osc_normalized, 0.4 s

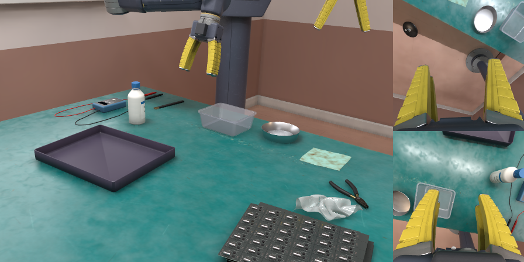R 595 -187 939, 27 -21 -94, -56 -83 3, 80. L 613 247 1076, 0 0 -100, -19 -98 0, 110. Camera 1799 -234 1217, -93 4 -37, 3 100 2

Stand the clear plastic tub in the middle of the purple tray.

[0.053, 0.431, -0.344, -0.079, -0.153, -0.180, -0.45, -0.015, 0.100, 0.000, 0.000, 0.000, 0.000, -1.00]
